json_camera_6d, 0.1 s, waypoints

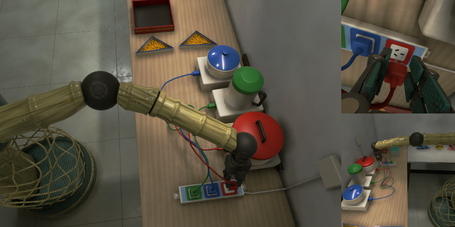R 245 262 965, 3 68 73, 99 -10 6, 32. Camera 1092, 1 -43 -90
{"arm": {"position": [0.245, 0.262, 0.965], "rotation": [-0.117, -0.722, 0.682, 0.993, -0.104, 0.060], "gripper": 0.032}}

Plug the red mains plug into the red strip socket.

{"arm": {"position": [0.245, 0.263, 0.967], "rotation": [-0.112, -0.723, 0.681, 0.993, -0.101, 0.057], "gripper": 0.000}}
